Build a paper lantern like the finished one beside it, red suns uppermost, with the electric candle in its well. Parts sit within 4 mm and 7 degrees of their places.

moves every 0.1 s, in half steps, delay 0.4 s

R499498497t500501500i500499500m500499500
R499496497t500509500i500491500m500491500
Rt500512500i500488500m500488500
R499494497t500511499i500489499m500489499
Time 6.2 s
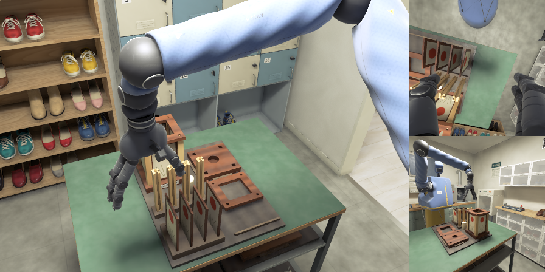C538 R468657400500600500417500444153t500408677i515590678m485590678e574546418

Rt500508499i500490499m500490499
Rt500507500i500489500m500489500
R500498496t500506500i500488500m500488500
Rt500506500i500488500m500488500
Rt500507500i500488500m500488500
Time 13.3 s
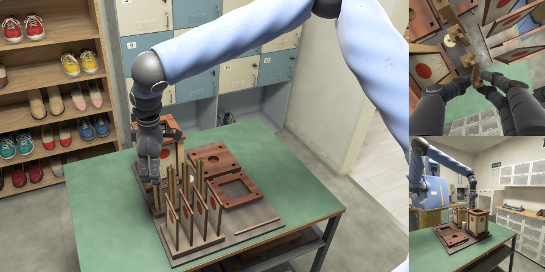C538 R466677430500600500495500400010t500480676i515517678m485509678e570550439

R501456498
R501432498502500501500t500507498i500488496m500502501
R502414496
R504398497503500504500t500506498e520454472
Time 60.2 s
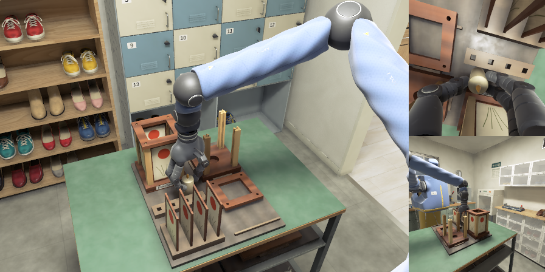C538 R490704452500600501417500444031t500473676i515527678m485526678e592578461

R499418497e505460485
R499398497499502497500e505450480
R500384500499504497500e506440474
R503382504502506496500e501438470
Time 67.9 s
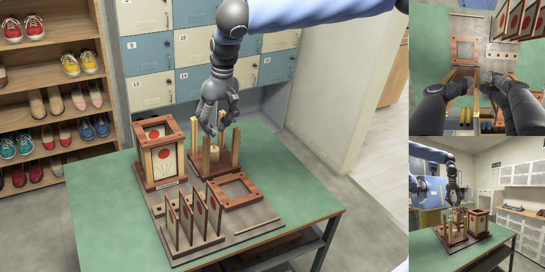C538 R511657458495600499408495460012t500482676i515517677m485516677e625552453

R493524397497500501500e466512506
R495526412e467508504
R497528441e472514507
R497526470
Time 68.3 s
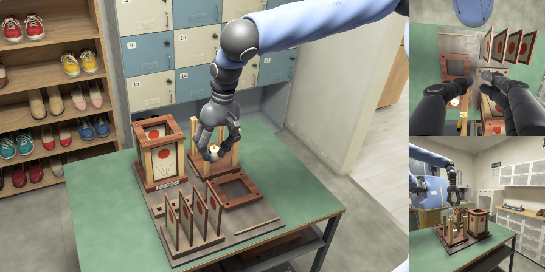C538 R510663434494600498408494460014t500481677i515518678m485517678e622553453

R500516487
hold
R499498497
hold
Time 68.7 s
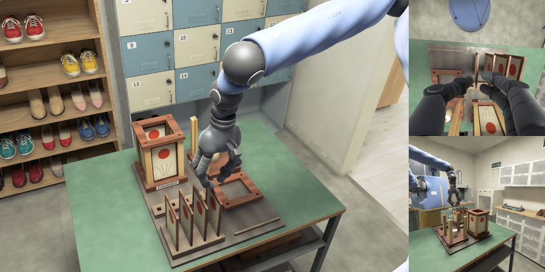C538 R510668416493600498408493460014t500481677i515518678m485517678e616554453

hold
hold
R499514497501500498500
R500528496502500496500
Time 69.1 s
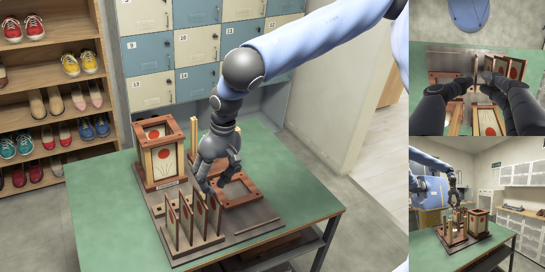C538 R510671415493600497408493460014t500481677i515518678m485517678e615555454

R500532496
R500526496t500504500i500497500m500497500
R499518497t500505500i500496500m500496500
R499512497t500505500i500496500m500496500
Rt500505500i500496500m500496500
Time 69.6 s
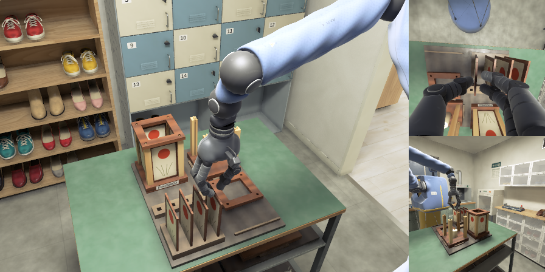C538 R509674415494600498408494460014t500481677i515518678m485517678e613557455

R497500496t500505500i500496500m500496500
R495498496t500502500i500496500m500496500
R494498495t500502499i500499499m500499499
Rt500506497i500496498m500496498
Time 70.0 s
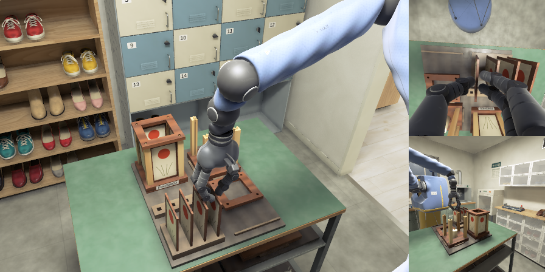C538 R509678415495600498408494460006t500486677i515514678m485514678e611560456

Rt500510495i500494497m500494497
Rt500511495i500493497m500492497
Ri500492497
R500494496
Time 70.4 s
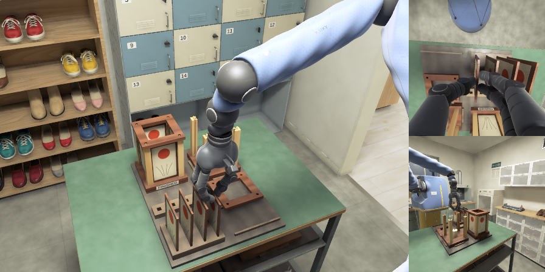C538 R509679415495600498408494460003t500487677i515512678m485512678e610560456

R500478496e501486494
R500458496
R499438497
R500426500
R503408508502500501500e525456474
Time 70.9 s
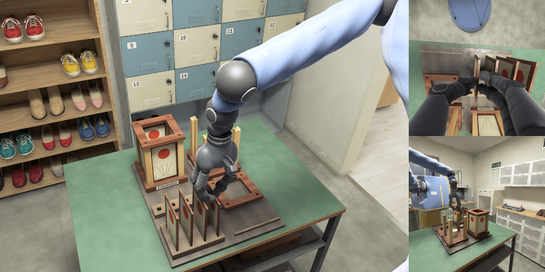C538 R509678415495600498408494460000t500489676i515512677m485512678e610560456

R506396516504500502500e533448467
R509396528505500503500e536454470
R511406543506500501500e536464475
R514418560506500501500e536472479
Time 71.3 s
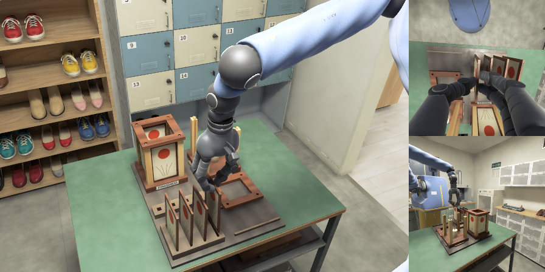C538 R509667415495600498408494460000t500489676i515512677m485512678e614553453

R517432572505500503500e539462470
R521444583505500503500e539458465
R523454588508500502500e532472473
R524464595508500502500e527470471
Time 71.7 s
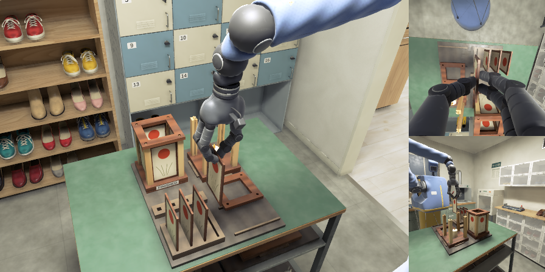C538 R511645422493600501408494460000t500489676i515512677m485512678e623542446

R524468604508500502500e525474474
R527466608509500504500e521490488
R529468608509500504500e518502500
R528470610508500502500e511506505
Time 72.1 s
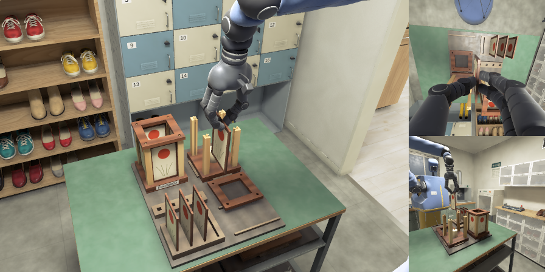C538 R515633440491599505409493460000t500489676i515512677m485512678e633535440

R526474609508502502500e501506507
R522490594508502502500e498512510
R517506577e495516515
R511524547
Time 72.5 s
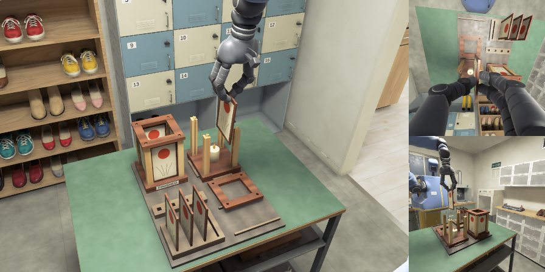C538 R520626464488599509409493459000t500489676i515512677m485512678e640532436

R504532520
R501526503
hold
hold
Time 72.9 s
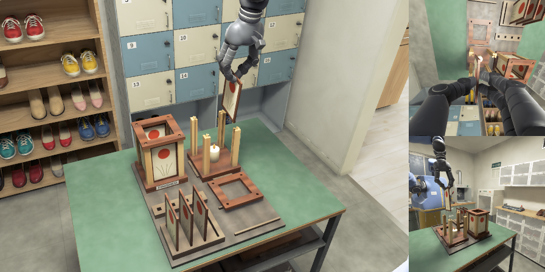C538 R525623485487598512409493459000t500489676i515512677m485512678e642534437

hold
hold
hold
R499506497502498501500
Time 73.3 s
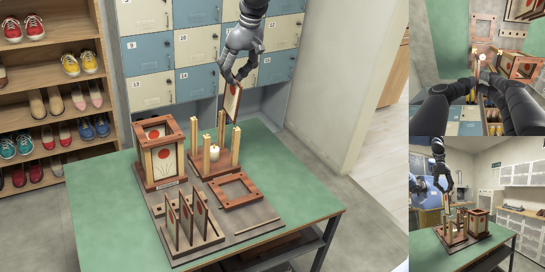C538 R526628489487598513409493460000t500489676i515512677m485512678e642536440

R501514498501498503500
R501516498
R499514497
R501508489
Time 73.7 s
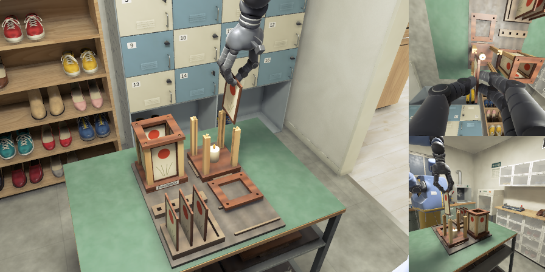C538 R526628489487598513409493459000t500489676i515512677m485512678e642536440

R505502485
R508498488
R509496495
R509498500
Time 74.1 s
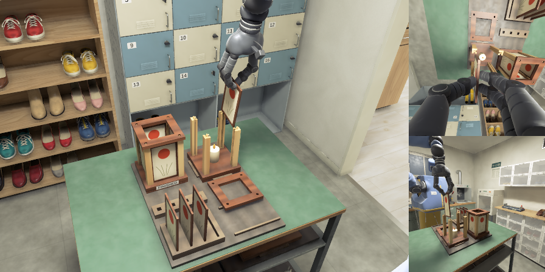C538 R526632489486598513409492459000t500489676i515512677m485512678e644538441

R507498499
R504498495498500499500
R503500495495500497500e482498500
R495504506489500495500
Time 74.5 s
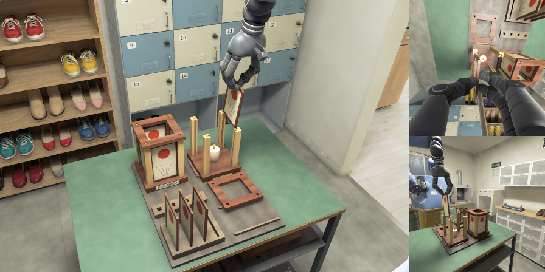C538 R528632487486598514409492459000t500489676i515512677m485512678e646539441

R489504519484500492500
R485508526482500492500
R488508525484500492500
R492502518491500496500
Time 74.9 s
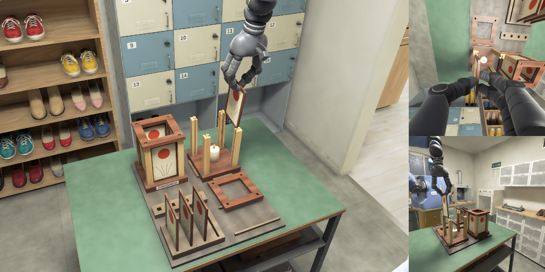C538 R529633488487599511409492459000t500489676i515512677m485512678e646539441

R493498510
R493496501
R491496496
R490498493
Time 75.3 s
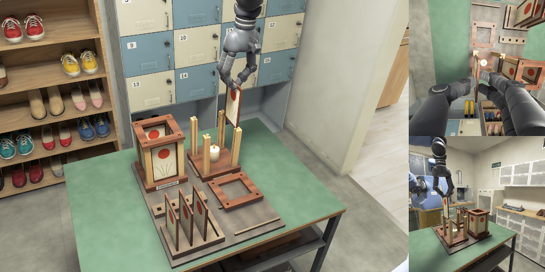C538 R526635493492600498409492460000t500489676i515512677m485512678e634539443

R490500493
R498502495
R505506498
R505518498
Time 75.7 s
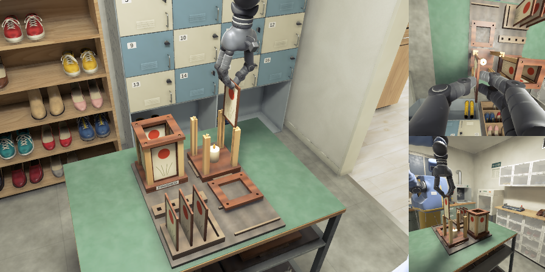C538 R525635494492600498409492460000t500489676i515512677m485512678e631539443

R502534496t500509496m500492496
R499546497e489522519
R499546497500500500500
R500536496
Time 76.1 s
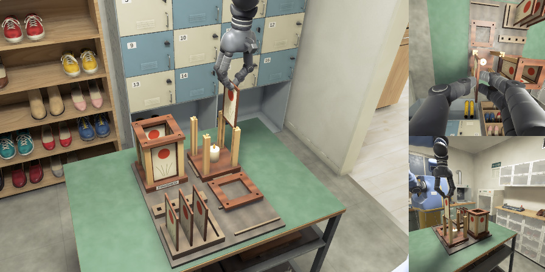C538 R525636494492600498409492460000t500489676i515512677m485512678e631540444

R500526496
R499510497
hold
R500496496
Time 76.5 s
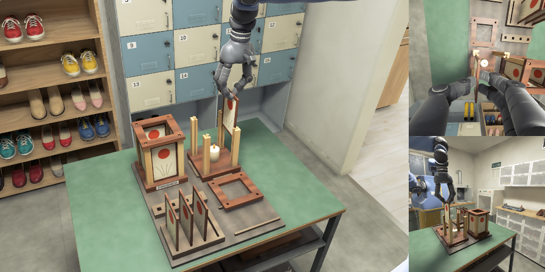C538 R525646494493600498409493460000t500489676i515512677m485512677e631543447

hold
R499500497
R499518497
R500540496
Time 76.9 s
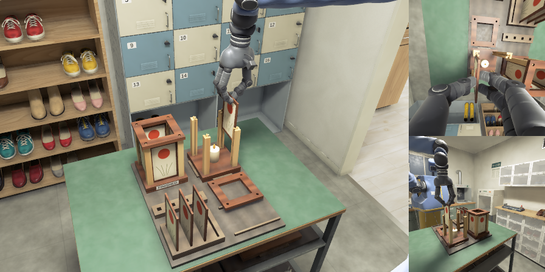C538 R525649494493600498409492460000t500489676i515512677m485512677e632546448

R500564496498500499500e485532522
R499576497498498499500e483542527
R497574496e489562537
R500562496e496564538
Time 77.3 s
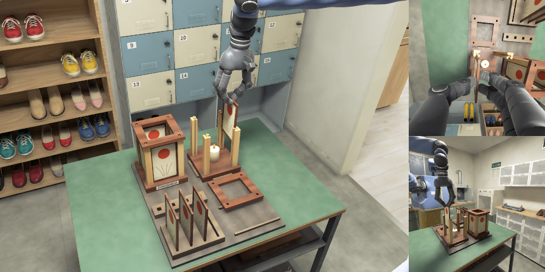C538 R525651494493600498409492460000t500489676i515512677m485512677e632546449

R502544496500500500500
R500526496
R498512495
hold
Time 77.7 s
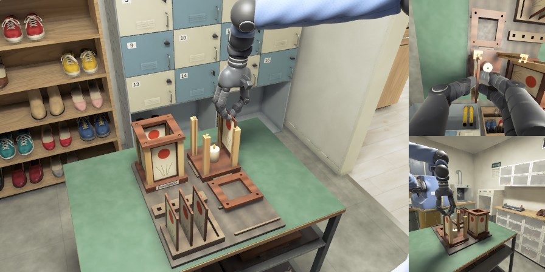C538 R524667494493600497409493459000t500489676i515512677m485512677e631555454

hold
hold
Rt500504499i500496499m500496499
Rt500499500i500499500m500499500
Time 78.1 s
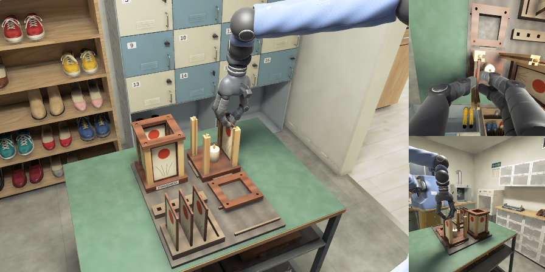C538 R525673494493600497409493459000t500489676i515512677m485512677e632561457

Rt500498500i500502500m500501500
Rt500497500i500503500m500503500
Rt500497500i500504500m500504500
Ri500504500m500504500
Rt500496500i500502500m500502500
R500494496i500501500m500501500
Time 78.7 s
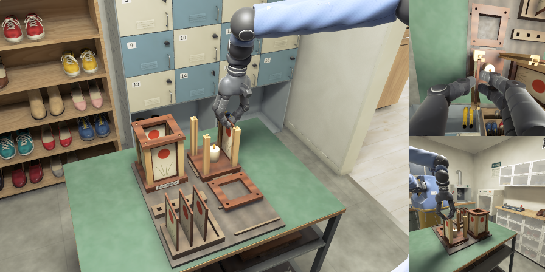C538 R525673494493600497409493459004t500487676i515513678m485513677e632561457

R500476496m500501500
R497458492
R489448471t500499500
R479452446i500501500
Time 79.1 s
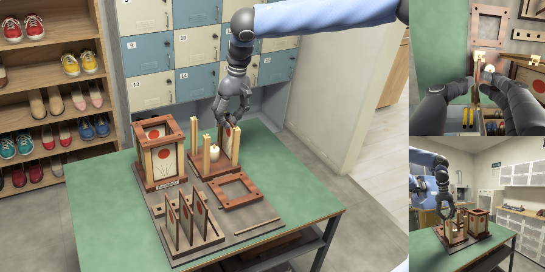C538 R525673494493600497409493459011t500483677i515517678m485516677e632561457

R466466418e476480489
R459484399e470484493
R454492390e469492496
R455498388e465496499
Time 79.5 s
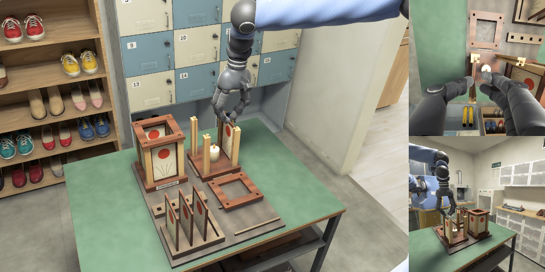C538 R523665490493600497409492459013t500481677i515517678m485517677e632558456

R455500388500502500500e460498501
R454498390e456498499
R455498388e451496497
R455498388e446496497
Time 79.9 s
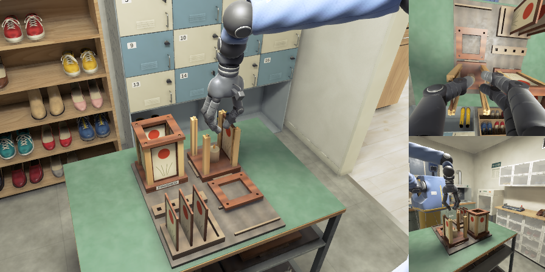C538 R515662469493600497409493459014t500481677i515518678m485517677e629553453

R455498388e443496495
R455500388499502502500e437496493
R455500388e434496491
R454502390e430498489
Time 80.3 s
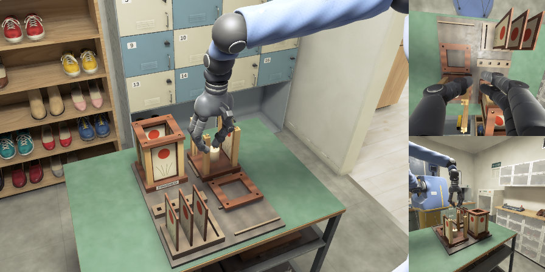C538 R505662445494600498409493460014t500481677i515518678m485517678e620551452

R458516401e428508493
R466528418e435516498
R480536449e454524505
R491536476e473526511
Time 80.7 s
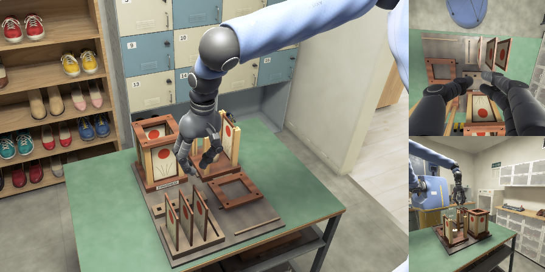C538 R496662421493600498408493461014t500481677i515518678m485517678e608548449

R499524493e489520510
hold
hold
hold
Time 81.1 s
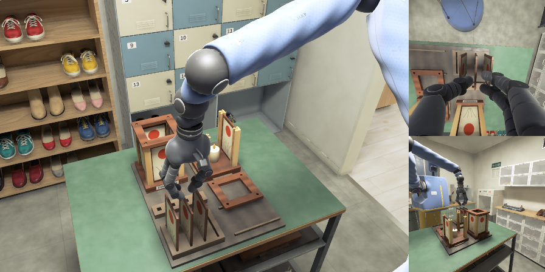C538 R490669407493600498408493461014t500481677i515518678m485517678e595549447

R502512496501500498500
R502528496502500496500
R499532497
R499526497501500498500t500504500i500496500m500497500
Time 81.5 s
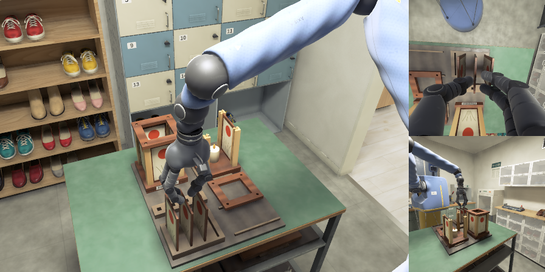C538 R490671407493600498408492461014t500481677i515518678m485517678e593551448

R501518498t500505500
R501512498t500505500i500496500m500496500
Rt500505500i500495500m500496500
R497500496t500505500
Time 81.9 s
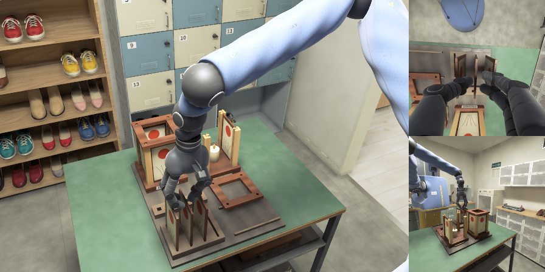C538 R490676406495600498408494461014t500481677i515518678m485517678e590553449

R495498496t500505500i500495500m500496500
Rt500502499i500499499m500499500
R498498495t500505497i500495498m500496498
Rt500509495i500493496m500493497
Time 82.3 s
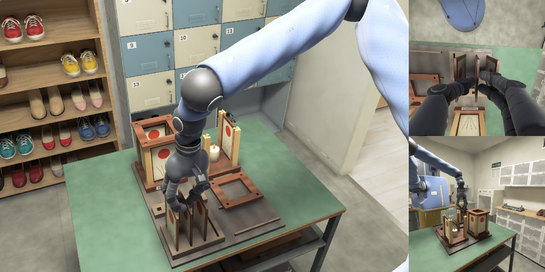C538 R490679407495600498408495461004t500487677i515513678m485513678e589555450

Rt500510495i500492497m500493497
R501498498t500510496i500492497m500493497
R501496498
R501480498
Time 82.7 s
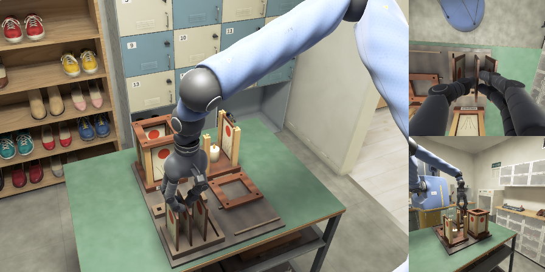C538 R489678406495600498408495461002t500488677i515512678m485512678e588555449

R501462498e509482491
R502444496e513472486
R499432497e517466483
R499414497e521458479
R499398502502500501500e526452473
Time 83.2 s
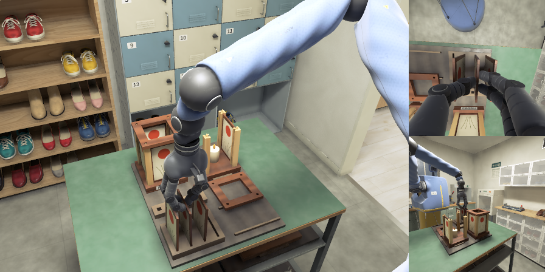C538 R489677406495600498408495461000t500489676i515511678m485512677e589555449

R504396511504500502500e530452470
R506400520505500503500e531454471
R506410534505500503500e531462477
R508422544505500503500e529470480
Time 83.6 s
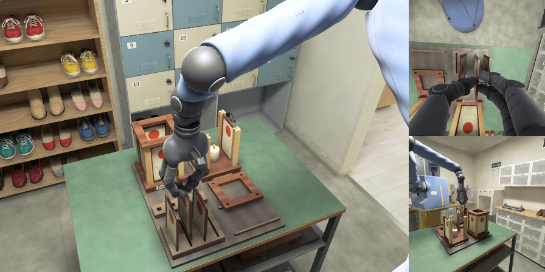C538 R489663406494600498408494461000t500489676i515511678m485512677e594546445

R510434558504500500500e529472480
R512444570506500501500e530458465
R515454582505500503500e531462471
R517462590507500503500e528482487
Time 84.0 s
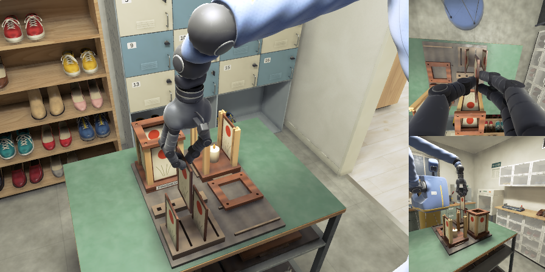C538 R490641411492600502408494461000t500489676i515511678m485512677e602535439

R518472599507500503500e523500502
R519478606507500503500e519506507
R521480607508500502500e514508507
R520480604508500502500e510508507
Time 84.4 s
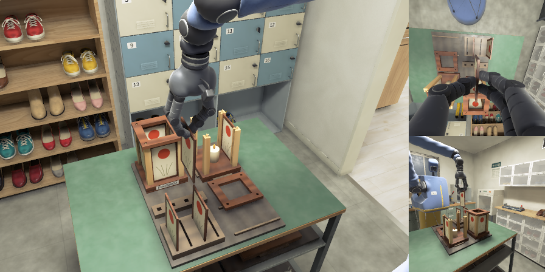C538 R492629427491599505408494460000t500489676i515511678m485512677e611527433

R518482603507500503500e507510510
R517486601507500503500e501510512
R515504586506500501500
R511522567
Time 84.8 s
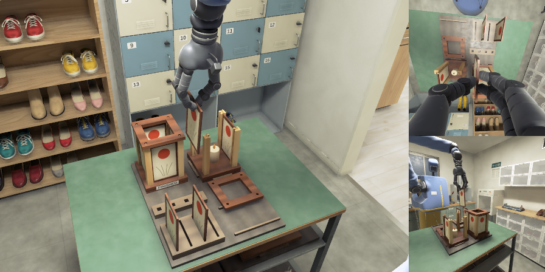C538 R496624450489599509409493460000t500489676i515511678m485512677e617527433

R505532537
R501530512e494530526
R501518498e494526522
R500506496502500501500
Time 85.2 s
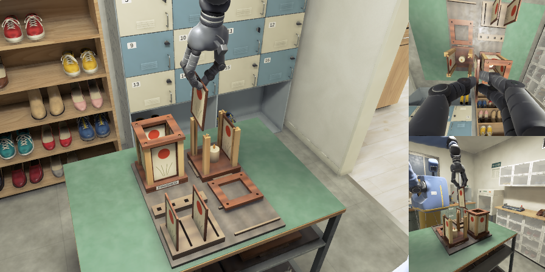C538 R500622472487598512409493459000t500489676i515511678m485512677e620529435

R498498495502500501500
hold
hold
hold
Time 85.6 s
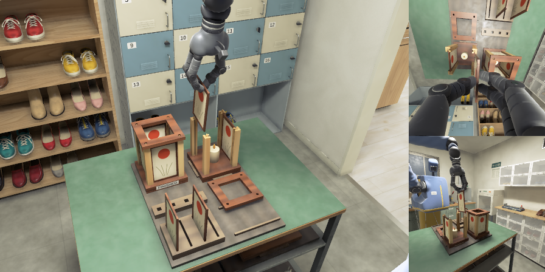C538 R501628478487598513409493459000t500489676i515511678m485512677e620534439

R499506497
R499512497502500501500
R499516497
R500514496
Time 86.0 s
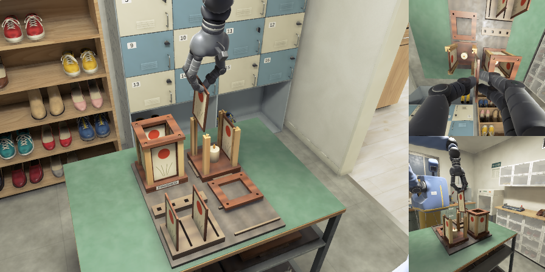C538 R501628478487598513409493459000t500489676i515511678m485512677e620534440

R502508490
R507502486
R508498488
R509498495
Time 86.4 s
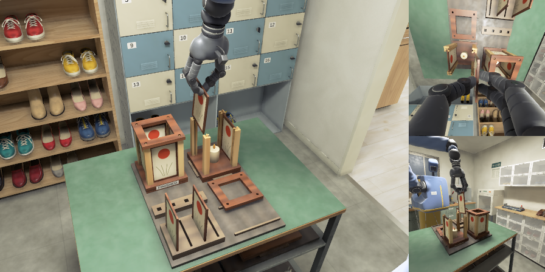C538 R501631478486598514409493459000t500489676i515511678m485512677e621535441

R509498500
R509498500
R506498496498500499500
R501500494495500497500
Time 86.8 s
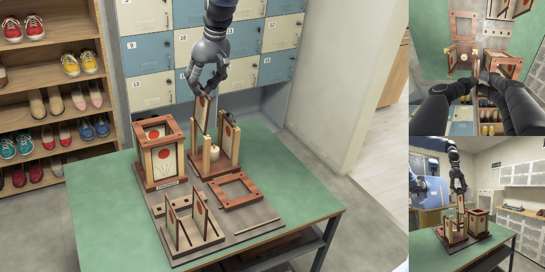C538 R502632476486598514409493459000t500489676i515511678m485512677e622536441

R493504506489500495500
R489508519484500492500
R488508525480500491500e437512508
R489506524482502492500e437510503
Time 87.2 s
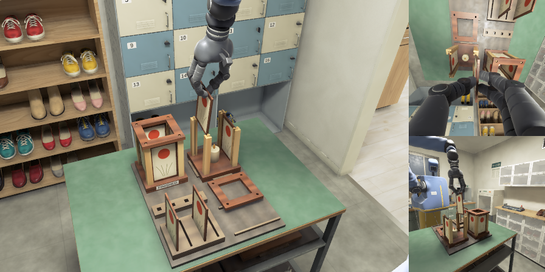C538 R504632476487598513409493459000t500489676i515511678m485512677e624536441

R490502517
R490498511498500499500
R492496503
R493498497
